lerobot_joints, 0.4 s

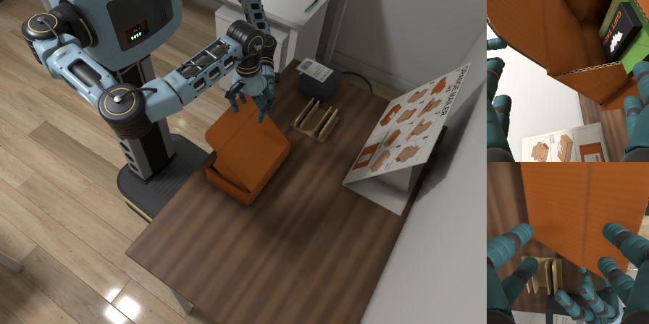R joints 83 11 -79 91 77 -98 -106, 454 30 1034, 11 1 -99, -99 -7 -11, 60, tips 18 -38 131, 19 38 131, -19 38 131, -19 -38 131. L joints -11 58 -25 119 137 -16 -96, 434 121 950, 57 -80 -19, -13 14 -98, 112, tips 19 66 131, 19 -66 131, -19 -65 131, -19 65 131. Torso joints 745. Base. Camera 828 -500 1776, -32 43 -84, 79 62 1
{"right_j1.pos": 83.0, "right_j2.pos": 11.2, "right_j3.pos": -78.9, "right_j4.pos": 91.3, "right_j5.pos": 77.2, "right_j6.pos": -98.0, "right_j7.pos": -106.3, "right_grip.pos": 54, "right_thumb_x.pos": 18.5, "right_thumb_y.pos": -38.0, "right_thumb_z.pos": 131.3, "right_index_x.pos": 18.6, "right_index_y.pos": 38.3, "right_index_z.pos": 131.4, "right_middle_x.pos": -18.6, "right_middle_y.pos": 37.7, "right_middle_z.pos": 131.2, "right_ring_x.pos": -18.6, "right_ring_y.pos": -37.9, "right_ring_z.pos": 130.9, "left_j1.pos": -11.5, "left_j2.pos": 57.9, "left_j3.pos": -24.6, "left_j4.pos": 118.8, "left_j5.pos": 137.0, "left_j6.pos": -16.4, "left_j7.pos": -95.5, "left_grip.pos": 100, "left_thumb_x.pos": 18.8, "left_thumb_y.pos": 65.5, "left_thumb_z.pos": 131.1, "left_index_x.pos": 18.6, "left_index_y.pos": -65.7, "left_index_z.pos": 131.0, "left_middle_x.pos": -18.6, "left_middle_y.pos": -65.3, "left_middle_z.pos": 131.4, "left_ring_x.pos": -18.6, "left_ring_y.pos": 65.3, "left_ring_z.pos": 131.2, "t1.pos": 744.6, "forward.pos": 0.0, "left.pos": 0.0, "turn_left.pos": 0.0}

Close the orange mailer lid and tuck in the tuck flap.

{"right_j1.pos": 81.9, "right_j2.pos": 12.8, "right_j3.pos": -79.4, "right_j4.pos": 95.0, "right_j5.pos": 76.6, "right_j6.pos": -97.8, "right_j7.pos": -103.8, "right_grip.pos": 54, "right_thumb_x.pos": 18.5, "right_thumb_y.pos": -38.1, "right_thumb_z.pos": 131.3, "right_index_x.pos": 18.6, "right_index_y.pos": 37.9, "right_index_z.pos": 131.4, "right_middle_x.pos": -18.6, "right_middle_y.pos": 38.1, "right_middle_z.pos": 131.2, "right_ring_x.pos": -18.6, "right_ring_y.pos": -38.3, "right_ring_z.pos": 130.8, "left_j1.pos": -3.0, "left_j2.pos": 56.1, "left_j3.pos": -33.0, "left_j4.pos": 116.9, "left_j5.pos": 133.0, "left_j6.pos": -13.2, "left_j7.pos": -91.3, "left_grip.pos": 100, "left_thumb_x.pos": 18.8, "left_thumb_y.pos": 65.4, "left_thumb_z.pos": 131.2, "left_index_x.pos": 18.6, "left_index_y.pos": -65.4, "left_index_z.pos": 131.1, "left_middle_x.pos": -18.6, "left_middle_y.pos": -65.6, "left_middle_z.pos": 131.3, "left_ring_x.pos": -18.6, "left_ring_y.pos": 65.7, "left_ring_z.pos": 131.2, "t1.pos": 744.5, "forward.pos": 0.0, "left.pos": 0.0, "turn_left.pos": 0.0}
